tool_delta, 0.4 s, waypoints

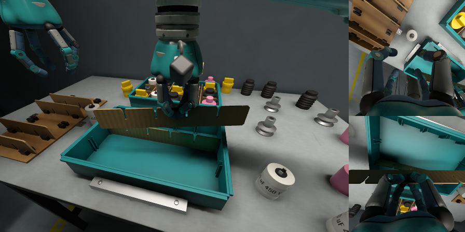R 5 147 214, 0 100 0, -73 1 69, 1, tips 0 -7 122, 7 0 123, 0 7 122, -7 0 122. L -268 86 308, -1 100 1, 40 0 91, 56, tips 0 35 123, 34 0 123, 0 -34 123, -34 0 123. Base. Head 14 37. Camera 282, 0 60 80, 100 0 0

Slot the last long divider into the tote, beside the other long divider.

R557511512500500529499t500518487i471500476m500472477r528500477 L500500500500500500501t500500500i500500500m500500500r500500500 B500500500
